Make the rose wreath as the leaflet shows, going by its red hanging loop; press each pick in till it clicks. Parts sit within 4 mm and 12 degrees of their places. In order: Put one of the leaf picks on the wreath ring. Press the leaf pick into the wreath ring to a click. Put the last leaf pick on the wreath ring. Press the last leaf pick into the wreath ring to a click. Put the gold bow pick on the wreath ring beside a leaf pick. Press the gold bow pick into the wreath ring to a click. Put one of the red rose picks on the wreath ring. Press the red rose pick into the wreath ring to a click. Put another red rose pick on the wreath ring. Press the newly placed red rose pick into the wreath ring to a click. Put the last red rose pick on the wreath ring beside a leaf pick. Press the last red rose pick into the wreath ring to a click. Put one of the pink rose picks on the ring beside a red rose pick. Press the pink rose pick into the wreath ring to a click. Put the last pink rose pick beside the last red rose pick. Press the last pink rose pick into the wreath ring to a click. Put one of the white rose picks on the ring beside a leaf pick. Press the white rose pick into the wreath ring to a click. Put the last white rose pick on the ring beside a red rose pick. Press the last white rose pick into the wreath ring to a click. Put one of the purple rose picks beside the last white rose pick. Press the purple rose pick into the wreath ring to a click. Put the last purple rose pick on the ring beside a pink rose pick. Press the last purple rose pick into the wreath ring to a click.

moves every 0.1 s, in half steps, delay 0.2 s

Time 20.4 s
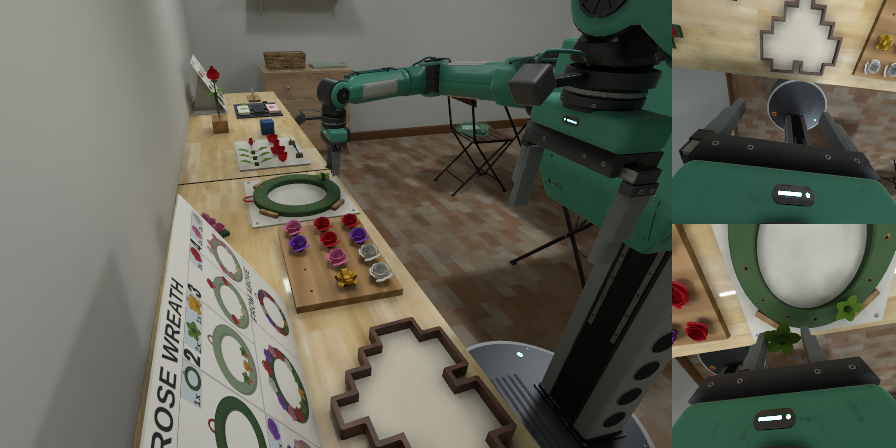C530 R497605504500600500469500595048e574547557 L560552338500600500477500597110e602517257

hold
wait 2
R503496497
hold
hold
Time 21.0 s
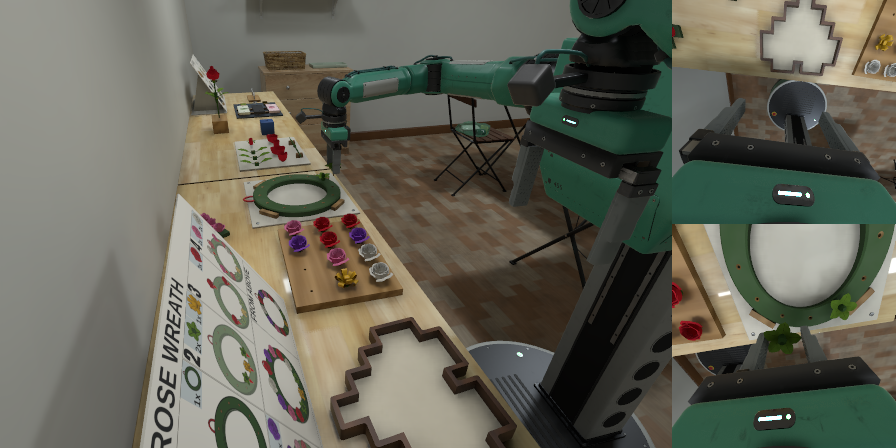C530 R497605505500600500469500595048e575546558 L560552338500600500477500597110e602517257

hold
R500534500
R500566500
R500566500
R502548499
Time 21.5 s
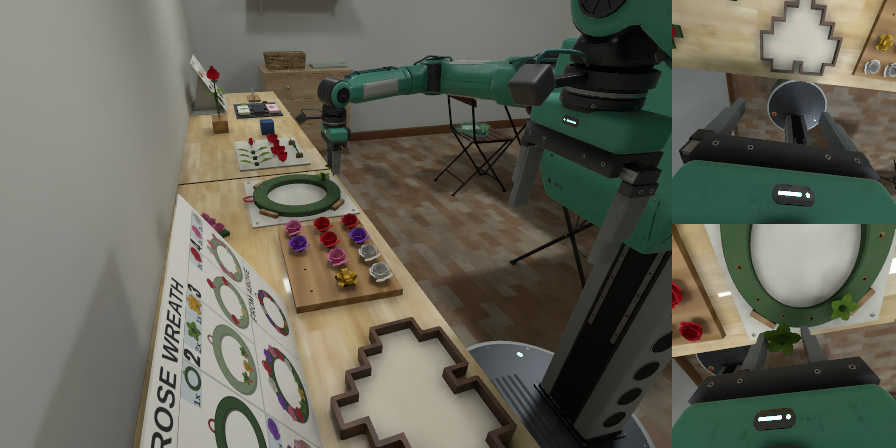C530 R497610505500600500469500595048e574548557 L560552338500600500477500597110e602517257

R504534498
R502526499
R502520499
R502518499
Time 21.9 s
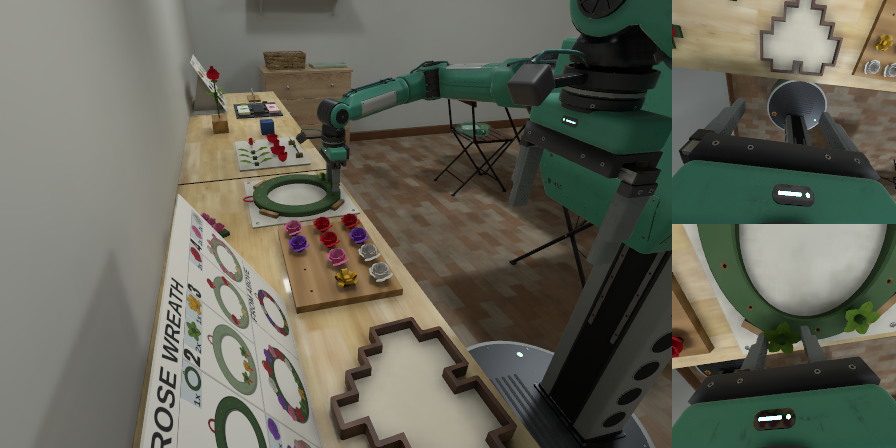C530 R497620505500600500469500595048e574550557 L560552338500600500477500597110e602517257

R502510499
hold
hold
R502496499500500500510
